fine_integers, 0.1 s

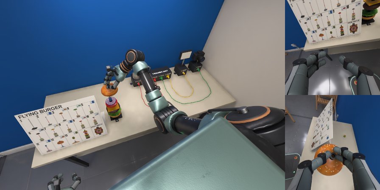R 615 -97 1203, 29 64 -72, 96 -15 25, 8, tips 0 -12 145, 12 10 145, -12 15 147. L 321 240 1046, 73 -1 -69, -26 -93 -27, 32, tips 0 25 146, 12 -24 147, -12 -24 147. Base. Head -30 52. Camera 118 -37 1700, 53 -31 -79, -50 -87 0
61509,-9744,120322,-19380,-18378,-10053,767,0,-1245,14522,1152,967,14527,-1151,1496,14716,32135,24011,104602,-27055,5293,-11696,3173,0,2475,14565,1151,-2407,14654,-1152,-2407,14654,0,0,0,-5229,9072

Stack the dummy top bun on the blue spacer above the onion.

61640,-9081,120122,-19089,-18576,-9963,0,0,-820,14365,1152,936,14514,-1151,919,14475,32087,23968,104628,-27042,5296,-11700,3208,0,2495,14572,1152,-2456,14653,-1152,-2456,14653,6,-2,0,-5234,9072
